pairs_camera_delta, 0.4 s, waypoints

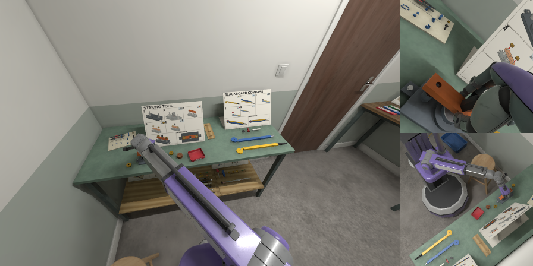R -330 123 887, 0 75 66, -19 -65 74, 21, tips 15 29 122, 24 65 123, 6 65 123, -8 29 64, -17 31 56. Base. Head -10 41. Camera 1544, 0 -76 -66

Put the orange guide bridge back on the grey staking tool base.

position x=+0 y=+2 z=+2 rotation rx=+0.0 ry=-0.3 rz=+0.3 grip=-15 thumb thumb_x=+2 thumb_y=+20 thumb_z=-8 index index_x=-1 index_y=-11 index_z=-3 middle middle_x=+0 middle_y=-10 middle_z=-4 ring ring_x=+0 ring_y=+0 ring_z=-1 little little_x=+0 little_y=+0 little_z=+1 | base forward=+0 left=+0 turn_left=+0.0
